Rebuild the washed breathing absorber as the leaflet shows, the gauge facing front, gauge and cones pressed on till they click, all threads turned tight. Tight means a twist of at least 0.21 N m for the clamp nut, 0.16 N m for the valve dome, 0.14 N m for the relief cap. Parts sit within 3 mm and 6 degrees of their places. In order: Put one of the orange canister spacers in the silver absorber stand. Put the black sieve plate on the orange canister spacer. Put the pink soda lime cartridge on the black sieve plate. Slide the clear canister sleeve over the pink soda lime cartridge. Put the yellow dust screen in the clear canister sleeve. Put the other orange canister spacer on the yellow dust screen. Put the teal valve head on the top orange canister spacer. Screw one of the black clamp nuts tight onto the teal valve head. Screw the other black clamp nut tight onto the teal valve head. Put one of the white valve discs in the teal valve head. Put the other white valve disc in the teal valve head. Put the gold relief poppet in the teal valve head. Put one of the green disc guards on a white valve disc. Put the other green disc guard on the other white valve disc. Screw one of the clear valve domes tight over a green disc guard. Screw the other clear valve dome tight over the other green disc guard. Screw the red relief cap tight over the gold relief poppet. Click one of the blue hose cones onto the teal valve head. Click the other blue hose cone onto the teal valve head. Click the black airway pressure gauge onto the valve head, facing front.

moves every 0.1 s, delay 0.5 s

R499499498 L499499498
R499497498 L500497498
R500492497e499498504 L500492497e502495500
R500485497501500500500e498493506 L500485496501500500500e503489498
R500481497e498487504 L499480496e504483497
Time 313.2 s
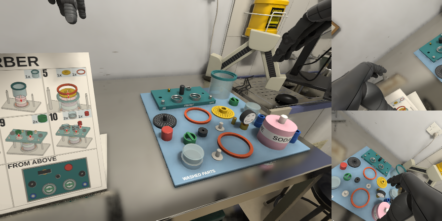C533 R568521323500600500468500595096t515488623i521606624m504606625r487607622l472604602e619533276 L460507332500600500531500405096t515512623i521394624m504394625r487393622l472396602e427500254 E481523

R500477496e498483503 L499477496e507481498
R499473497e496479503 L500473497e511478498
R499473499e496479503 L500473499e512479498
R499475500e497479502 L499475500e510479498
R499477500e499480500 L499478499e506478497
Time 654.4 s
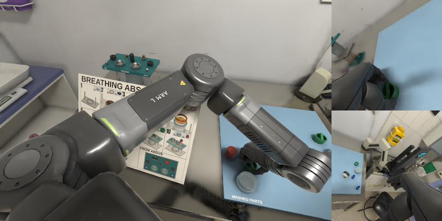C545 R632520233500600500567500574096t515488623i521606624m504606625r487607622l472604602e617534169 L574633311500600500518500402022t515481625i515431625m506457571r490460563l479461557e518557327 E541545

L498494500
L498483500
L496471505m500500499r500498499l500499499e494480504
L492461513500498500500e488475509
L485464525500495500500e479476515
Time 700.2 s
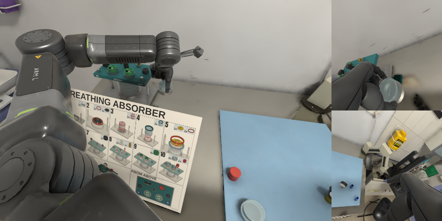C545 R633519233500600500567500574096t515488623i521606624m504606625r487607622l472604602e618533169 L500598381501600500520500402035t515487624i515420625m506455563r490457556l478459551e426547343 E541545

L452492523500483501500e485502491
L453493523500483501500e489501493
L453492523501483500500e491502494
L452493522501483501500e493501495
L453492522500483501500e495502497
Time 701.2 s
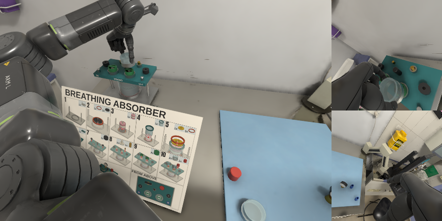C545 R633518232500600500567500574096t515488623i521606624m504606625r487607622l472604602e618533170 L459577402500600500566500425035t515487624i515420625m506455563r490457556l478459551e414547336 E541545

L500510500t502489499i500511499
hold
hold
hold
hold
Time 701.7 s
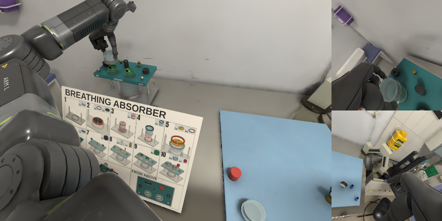C545 R633518232500600500567500574096t515488623i521606624m504606625r487607622l472604602e618533169 L441581411501600500580499441035t515487624i515420625m506455563r490457556l478459551e413549335 E541545

L500501499
L499503498499501501500
L499504498
L500504499499500500500
L501504499
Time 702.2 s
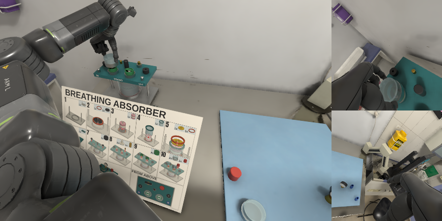C545 R633518233500600500567500574096t515488623i521606624m504606625r487607622l472604602e618533169 L441584411500600500581500441035t516487624i514420625m506455563r490457556l478459551e412550335 E541545

L501504499
L500505499t499489499
L500505499
L500504499
L501504499
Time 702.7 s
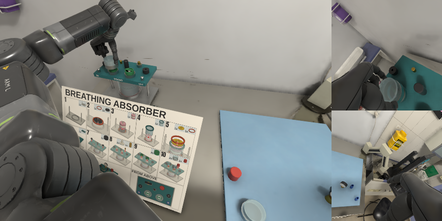C545 R633518232500600500567500574096t515488623i521606624m504606625r487607622l472604602e618533169 L440586411500600499580499440035t516487624i514420625m506455563r490457556l478459551e412550335 E541545

L501504499
L501504500
L500504500
L500505499
L500505499
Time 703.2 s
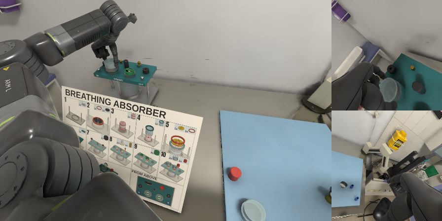C545 R633518232500600500567500574096t515488623i521606624m504606625r487607622l472604602e618533169 L440589410500600499580499440035t515487624i514420625m506455563r490457556l478459551e412551334 E541545

L500504499
L500498499
hold
hold
L500499499
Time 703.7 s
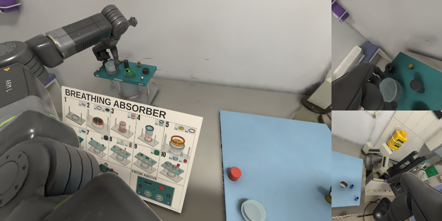C545 R633518232500600500567500574096t515488623i521606624m504606625r487607622l472604602e618533169 L440592411500600499580499440035t515487624i515420625m506455563r490457556l478459551e411551334 E541545

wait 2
L500499499500514500500
L500499499500527500500
L499499499500532499500
L499499499500533499500
L500499499500533499500
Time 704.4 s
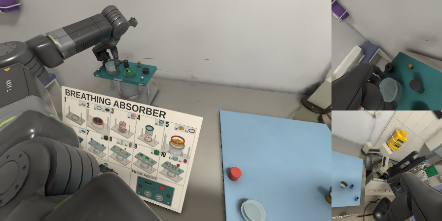C545 R633518232500600500567500574096t515488623i521606624m504606625r487607622l472604602e618533169 L440592411500600499580499440035t515487624i515420625m506455563r490457556l478459551e411551334 E541545

L500499500500533499500
L500499500500533499500
L500499499500533499500
L500499499500533500500
L500499500500531500500t498490499i502511499
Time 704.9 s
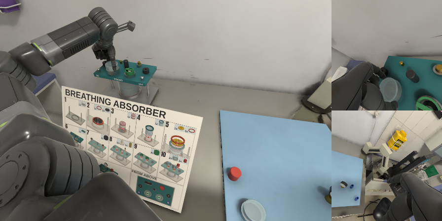C545 R633518232500600500567500574096t515488623i521606624m504606625r487607622l472604602e618533170 L440592411500600499547499412035t516487624i514420625m506455563r490457556l478459551e403555328 E541545

L500499500500519499500
L500499500500507499500
hold
hold
hold
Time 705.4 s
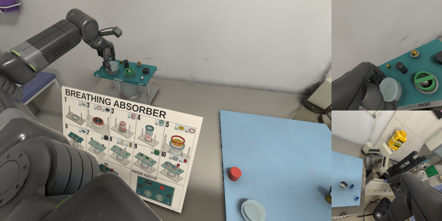C545 R633518233500600500567500574096t515488623i521606624m504606625r487607622l472604602e618533169 L440592411499600499488499401034t516487624i514420625m506455563r490457556l478459551e397559321 E541545

hold
hold
hold
L502497505t498493499i500508499
L503496512t499498500i500502500
L495496517501500500500t500499500i500498500
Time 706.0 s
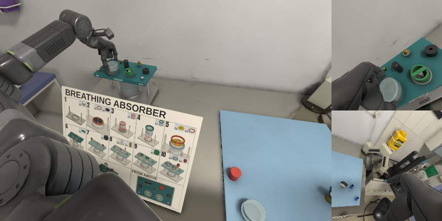C545 R633518233500600500567500574096t515488623i521606624m504606625r487607622l472604602e618533170 L440592411500600499471499404035t516487624i516420626m506455563r490457556l478459551e397559321 E541545

L488496520t501496500i500494500
L490497524t501494500i500495500
L498498528t501495500i500496500
L510498527t502499500i500493500m500501502r500501502l500501501
L518498522t503502500i500492500m500501506r500502504l500501503
L525498514m500502507r500504505
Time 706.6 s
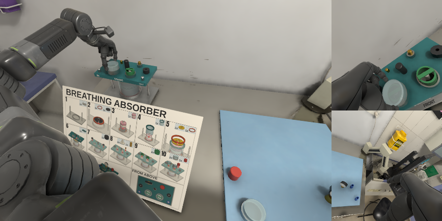C545 R633518233500600500567500574096t515488623i521606624m504606625r487607622l472604602e618533170 L438592416500600499472499404043t515496624i516421625m506455563r490457556l478459551e399558323 E541545

L528498505t506503501m500501507r500501506l501501505
L528498494t508504501m500500505r500500504
L524498484t509507501m500500504r500499503l500500503
L515499476t507509500r500500502l500500502
L505499472t503510499r500500502l500500502
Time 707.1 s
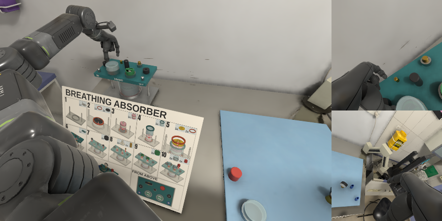C545 R633518232500600500567500574096t515488623i521606624m504606625r487607622l472604602e619533169 L440592428500600499471499404046t511495624i515411625m506456567r490458558l478460553e407554331 E541545

L493499472t500509499
L485500476t497507499r500500501
L479500484t495504499
L475500493t494502499l501501501e490508489
L477499504t494499499
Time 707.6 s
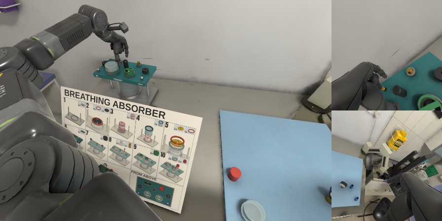C545 R633518232500600500567500574096t515488623i521606624m504606625r487607622l472604602e618533169 L450592422500600500471500404046t521494625i515410625m506457574r490459564l478460558e407554331 E541545

L480500514t495498500
L488499521t497497500
L497499525t498495500
L508499525t500495500e520488519
L516500523t501494501e520486518
